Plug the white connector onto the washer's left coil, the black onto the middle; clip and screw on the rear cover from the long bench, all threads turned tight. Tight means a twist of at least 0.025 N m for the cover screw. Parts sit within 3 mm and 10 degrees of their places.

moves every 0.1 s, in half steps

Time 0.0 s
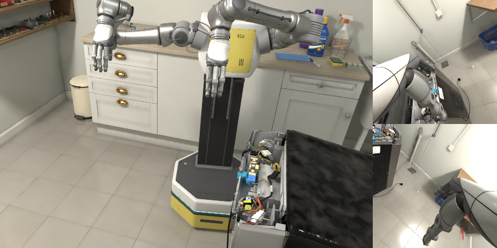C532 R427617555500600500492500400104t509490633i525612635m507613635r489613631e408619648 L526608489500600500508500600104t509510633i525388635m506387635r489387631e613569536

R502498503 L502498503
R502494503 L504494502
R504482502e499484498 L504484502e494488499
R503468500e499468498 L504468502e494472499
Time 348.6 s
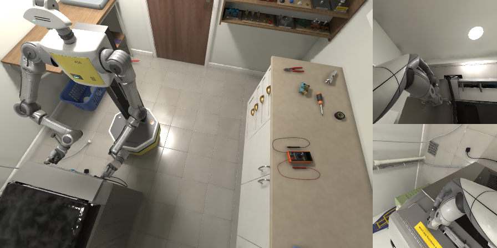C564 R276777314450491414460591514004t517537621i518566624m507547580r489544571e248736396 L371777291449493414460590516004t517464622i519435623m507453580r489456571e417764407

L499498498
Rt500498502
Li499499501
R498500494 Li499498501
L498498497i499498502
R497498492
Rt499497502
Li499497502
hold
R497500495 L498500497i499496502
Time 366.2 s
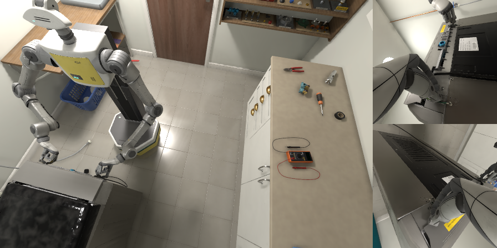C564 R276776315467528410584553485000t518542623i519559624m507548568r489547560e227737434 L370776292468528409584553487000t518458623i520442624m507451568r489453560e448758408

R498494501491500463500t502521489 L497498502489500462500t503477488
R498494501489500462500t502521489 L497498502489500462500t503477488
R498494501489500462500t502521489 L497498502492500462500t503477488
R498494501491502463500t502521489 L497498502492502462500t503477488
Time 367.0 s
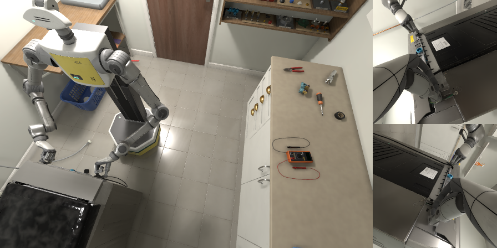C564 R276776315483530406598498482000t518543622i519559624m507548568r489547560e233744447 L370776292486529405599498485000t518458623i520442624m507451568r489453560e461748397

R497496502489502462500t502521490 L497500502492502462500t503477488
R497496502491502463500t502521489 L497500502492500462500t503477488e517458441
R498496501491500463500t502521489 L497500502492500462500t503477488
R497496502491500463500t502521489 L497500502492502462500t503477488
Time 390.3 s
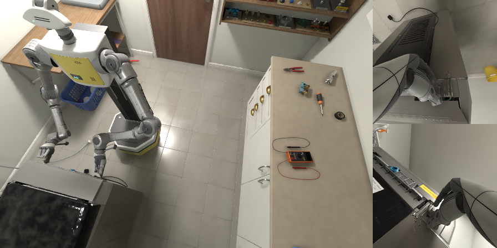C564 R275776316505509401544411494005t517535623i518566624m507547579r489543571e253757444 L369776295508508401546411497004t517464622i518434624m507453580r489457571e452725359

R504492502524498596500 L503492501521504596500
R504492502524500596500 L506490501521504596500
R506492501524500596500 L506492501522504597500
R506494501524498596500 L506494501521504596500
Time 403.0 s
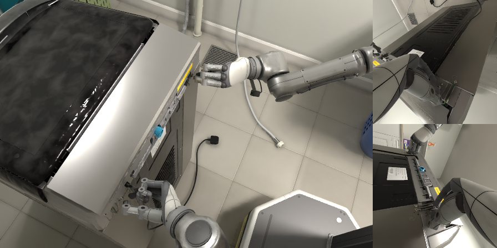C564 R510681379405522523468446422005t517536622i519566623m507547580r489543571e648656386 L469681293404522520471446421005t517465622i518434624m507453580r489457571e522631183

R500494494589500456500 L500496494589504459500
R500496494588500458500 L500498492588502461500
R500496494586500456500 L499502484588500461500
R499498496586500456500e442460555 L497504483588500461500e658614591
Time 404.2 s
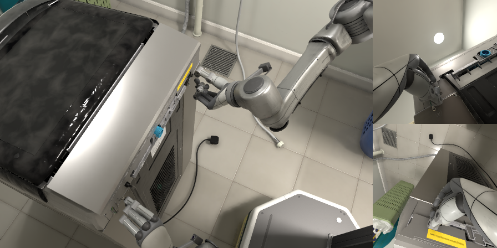C564 R510682379426504567504600498005t517536622i519566623m507547580r489543571e608643397 L469682291427506568506600497005t517465622i518434624m507453580r489457571e576672219

R501506499581504459500 L501506501582498461500
R500504497552504473500 L501504501554498475500
R499502499520502489500 L500500503
R494500500 L496496504504500499500
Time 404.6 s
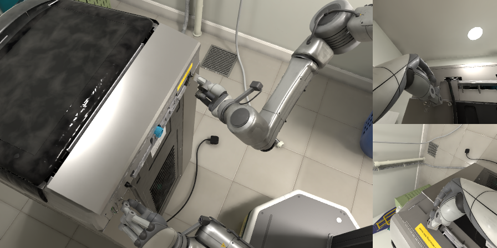C564 R510682379426491567523590536005t517536622i519566623m507547580r489543571e597644390 L469682291426493567523591535005t517465622i518434624m507453580r489457571e578672230

R492500503 L491498506
R492500503 L490498504
R494500503 L494498503
L499498501
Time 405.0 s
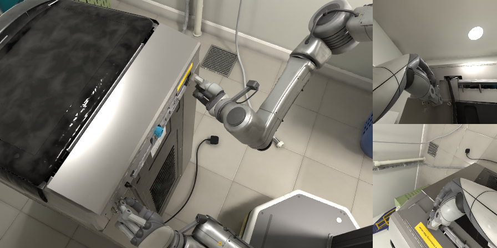C564 R508682380426492567523590536005t517536622i519566623m507547580r489543571e596644390 L467682292427493568524591535005t517465622i518434624m507453580r489457571e576671231

hold
L501498499
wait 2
R504500496501500501500 L503500497
R507500496 L506500494
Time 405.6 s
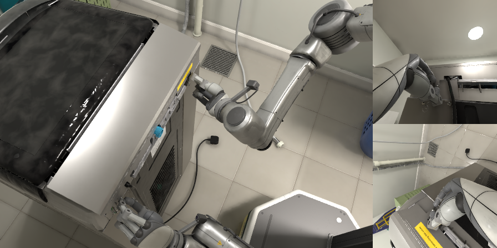C564 R508682380426491567523590536005t517536622i519566623m507547580r489543571e596644390 L467682292427493567524591535005t517465622i518434624m507453580r489457571e575671231

R509500494 L509500494
R509498494 L510498496
R507498496
hold
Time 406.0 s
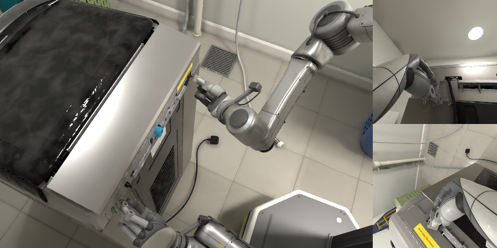C564 R509682379426491567522590536005t517536622i519566623m507547580r489543571e597644390 L468682291427493567524591535005t517465622i518434624m507453580r489457571e577671231

L501498499
Rt500501500i499499500 Lt500499500i500501500
Rt501505500i500496500 Lt501496500i501505500
hold
Rt501505500i501495500 Lt501495500i501505500
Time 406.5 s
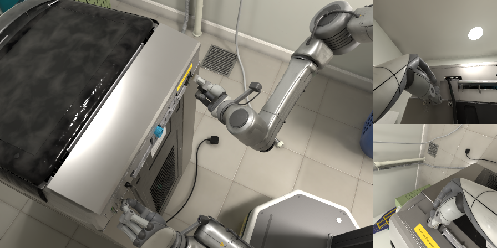C564 R509682379426491567522590536000t518539622i519563624m507547580r489543571e597644390 L468682291427493568524591535001t518462622i519437624m507453580r489457571e577671230

Rt501505500i501496500 Lt501495500i500505500
Rt501505500i501496500 Li500505500
Rt501505500i500495500 Lt501496500i500505500
Lt500499500i500501500
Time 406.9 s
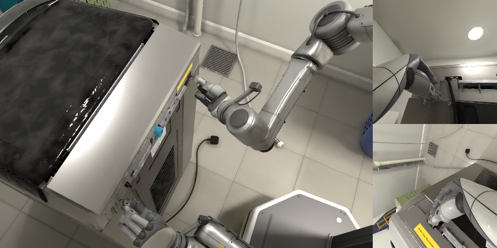C564 R509682379426491567522590536000t519545622i519558624m507547580r489543571e597644390 L468682291427493568524591535000t518457622i519442624m507453580r489457571e577671230

Rt500502499i500498499 Lt501496499i501504498m500500499r500500499
R500498500t501504499i501496498m500500498r500501498 L500498500t501492497i502507496m500500496r500500497
R497498500m500500497r500500497 L497498500t501491496i502509495
R496498501m500500496r500500497 L496498501t500497499i500503499m500500496r500500497
R496498501m500500497r500500497 L496498501m500500497r500500497
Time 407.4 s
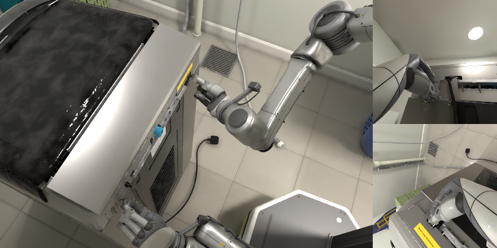C564 R509682379426491567522590536000t519545623i520558624m507547577r489543568e596644390 L467682291427493567524591535000t519455622i520444623m507453576r489457568e576671231

R496498501m500500497 L496498501t500499500i500501499m500500497r500500497
R496498501r500501498 L496498501m500500497r500499498
Rt500504499i500495498 Lm500500499
Rt501505498 Lt501497499i501503499
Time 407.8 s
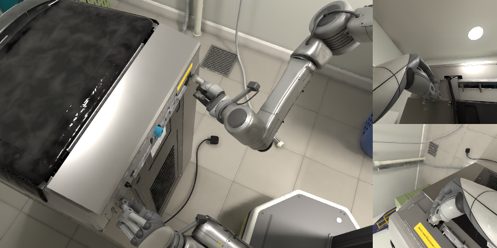C564 R508682379426491567522590536000t519546622i519558624m507547574r489544566e596644389 L467682292427493567523591535000t519456622i520443623m507453573r489456565e575671231

Rm500500499r500500499 L499498501t501494498i501507497m500500499r500499499
Lt502492497i501508496m500500497r500499498
Ri501495497 Lt501492497i501508496
Rt500501499i501498498m500500501r500500501 Lt500496498i500504498m500500501r500501500
Rt499494500i500503499m499500502r500499504 Lt499504500i499496500m500501506r500502505
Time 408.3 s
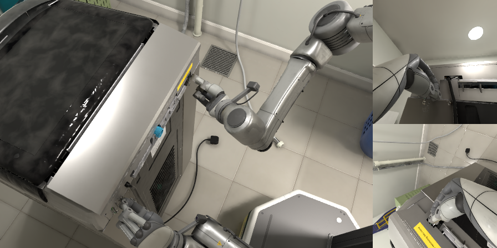C564 R508683379426491567522590536000t519546622i519558624m507547574r489544565e596644389 L467682292427493567523591535000t519455622i520444623m507453571r489455563e575671231

R499498501t498490501i499507500m499501504r500499506 Lt498509501i498491501m500500505r500501506
Rt498490501m499501504 Li499491501r500501506
Rt498490502i499505501m500500502 Lt498509502m499500502r500500504
Rt499495501m500500502 Lt500504500m499500502
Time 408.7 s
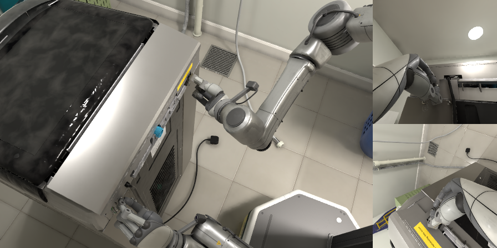C564 R508683380426491567522590536003t517537622i519565624m506548578r489543571e596644390 L466682292427493568524591535003t517463622i519435624m507453576r489457570e575671231

Rm500500502 Lt500501500m500500502
Rm500500502 Lm500500502
R500498500 Lm500500502
L500498500m500500502
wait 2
Rt500501500i500498499 Lt501498500i500501500
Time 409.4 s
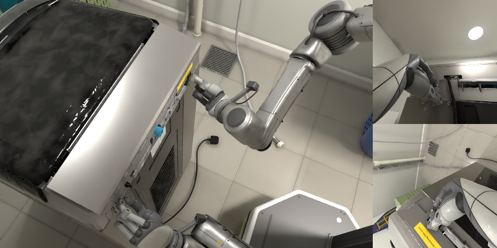C564 R508683380426491567522590536005t517535622i518566624m507547580r489543571e596644390 L466682292427493567523591535005t517465622i519434624m507453580r489457571e575671232

Rt501505500i501494500 Lt501495500i500505500
Lt501495500
Rt501505500 Lt501495500i500505500
Rt501504500i500494499 Lt501495500i501505500
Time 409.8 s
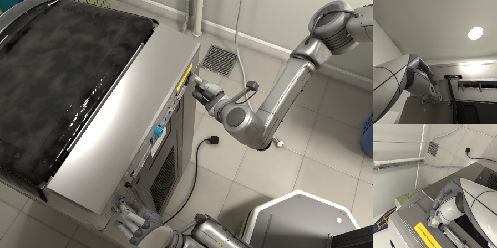C564 R508683380426491567522590536000t518540622i519560624m507547580r489543571e596644390 L466682292427493567524591535000t518459623i519439624m507453580r489457571e575671231

Rt501504500 Lt501495500i501505500
R501498499497500503500t500504500 L501498499499500501500t500500499i501505500
R499496499486500508500t500505498i501495497 L500496500486500506500t501494498i501504498
R499496499473500513500m500500498r500500499 L499496499473500513500t502483492i503514491m500500498r500500497
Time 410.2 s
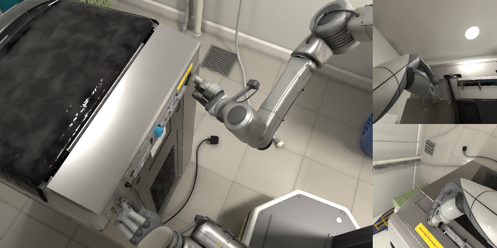C564 R508683380427493568519593530000t518542622i519558624m507547580r489543571e597644390 L466682292427496568521593529000t518459623i520442624m507453580r489457571e575671230

R500496500466498517500t500506498i501494498r500500498 L499496499466500517500t502483493i502512492m500500496
R500496500466498517500m500500498 L499496499466500517500t502483492i503513492r500500497
R500494500466500517500m500500498r500501498 L500494500466500517500t502482492i503514492m500500497r500500497
R499494501466500517500 L500494500465500518500t502481492m500500497r500500497
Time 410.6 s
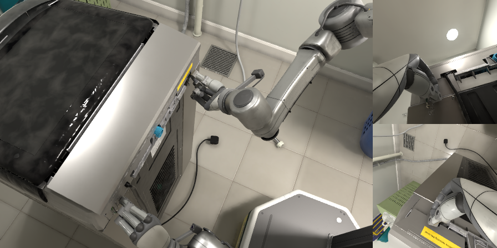C564 R508682379427502568507600505000t518542623i519557624m507547577r489544569e603644394 L466682292427504568510599504000t518458623i519442623m507453575r489456567e574671224

R499494501465500518500 L500494500465500518500t502481491i503515491m500500497r500499497
R500494503465500518500 L500494500466500517500t502480491m500500497r500499498
R500494503466498517500 L500494500466500517500t502484493i503512493r500499498
R500494503466498517500 L500494500466500517500t501488495i501508495r500499499
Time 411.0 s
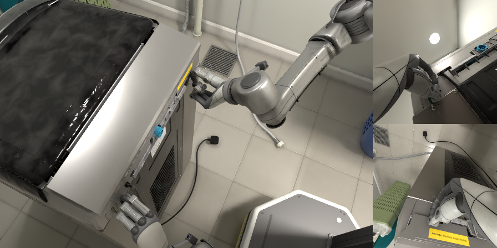C564 R508682379426510566495598480000t518542623i519557624m507547577r489544568e610643398 L466682292425513565498598479000t518457623i524442624m507453572r489455564e573671217

R500494503466500517500 L501494501466502517500t501493497i499505497m500500501r500500501
R500494503465500518500 L501492501466502517500t501495498i496503498m500500502r500500502
R500496503465500518500 L500492497466500517500
R500496503466500517500 L500494497466500517500t501493498m500500503r500501502
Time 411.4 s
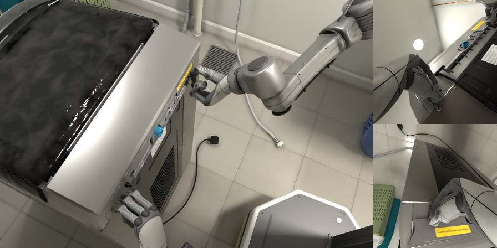C564 R508682379424518563484588456000t518542623i519557624m507547577r489544568e619643401 L466682293424520561487588455000t518458623i520442623m507453574r489455566e572670210

R500496503466500517500 L499494499466500517500
R500496503466500517500 L499494499465500518500
R501496504465498518500 L499492499465500518500
R500496506465498518500 L500492500466502517500
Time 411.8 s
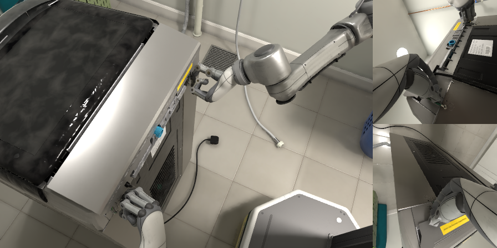C564 R508682380421524557474571435000t518542623i519557624m507547577r489544568e627643403 L466682293421526555477571434000t518458623i520442623m507453576r489456567e570669204

R500496506466500517500 L500492500466502517500
R500496503466500517500 L500492500467500518500t500494497r500500501
R499496504466500517500 L500492500467500518500t500494498
R500496506466500517500 L499492501466500517500t500494497
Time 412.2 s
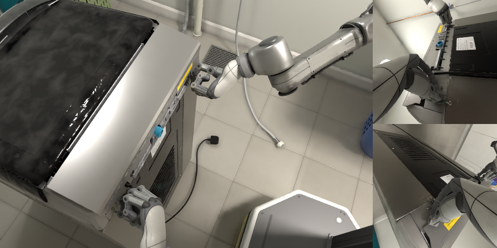C564 R508681380418528550467550420000t518542623i519557624m507547577r489544568e635644402 L466682293417529549469549419000t518458623i520442623m507453576r489456568e567666197

R500498506466500517500 L500494503466500517500t500494497
R499498504465500518500 L500494503466502517500t499494497
R499498504465500518500 L500494503466502517500t501493498i500504498
R499498504466500517500 L500496503465500515500
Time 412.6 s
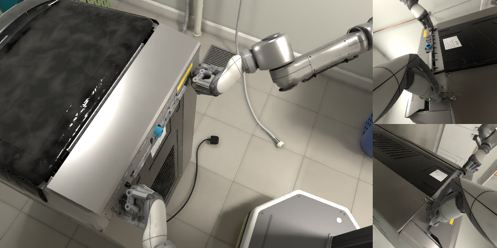C564 R508681380414530543463523410000t518542623i519557624m507547577r489544568e642647398 L466682293414530541465523409000t518458623i520442623m507453576r489456568e560661189

R500498506466500517500 L501496504465500515500
R500498506466500517500 L501496504466500517500
R499500504465500518500 L501496504466502517500
R499500504463500517500 L500498506465502515500
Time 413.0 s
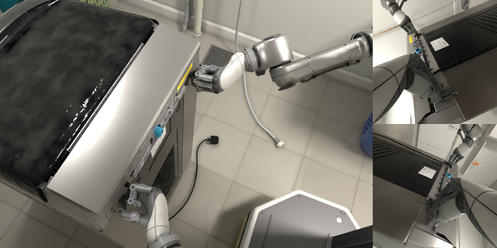C564 R508681380411528535463495407000t518542623i520557624m507547577r489544568e646650394 L466682293410529534464496407000t518458623i519442624m507453576r489456568e549653182

R499500504465502515500t501507497i501496498 L500498506463500517500
R499500504465502515500 L500498506463500517500
R499502504465500515500 L500500506465500515500
R499502504465500518500 L500500506465500515500
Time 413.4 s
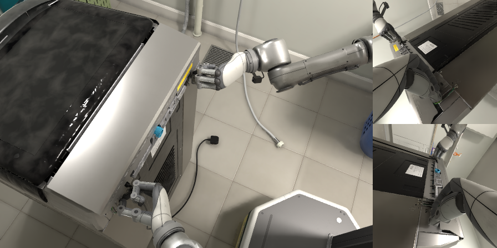C564 R508681380407526528465468412000t518542622i520557624m507547577r489544568e647653391 L466681293407525526466468411000t518458623i519442623m507453576r489456568e531638179

R499502504463500517500 L501500504465500515500
R499502504465500515500 L500500503465500515500
R500502503465500515500 L500502503465500515500
R499502501465500515500 L500502503465500515500
